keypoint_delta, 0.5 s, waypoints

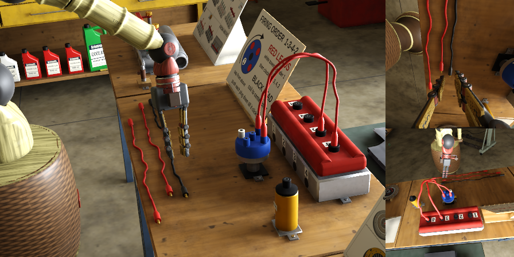R -96 830 1459, 6 96 -26, 94 3 34, 26. Camera 951, -3 47 88, 100 6 0

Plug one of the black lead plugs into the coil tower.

R512535471494503512498501500
